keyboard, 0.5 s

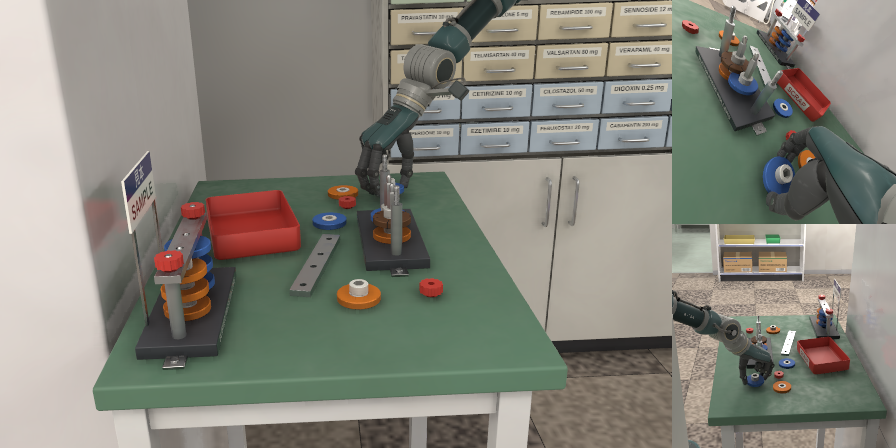R 83 379 1135, 2 100 0, -85 1 -52, 48, tips 15 13 125, 25 75 125, 6 77 125, -10 43 56, -22 41 51. Camera 406, -1 37 93, 100 3 0

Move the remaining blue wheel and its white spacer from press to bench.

> d1 f8 w1 x16
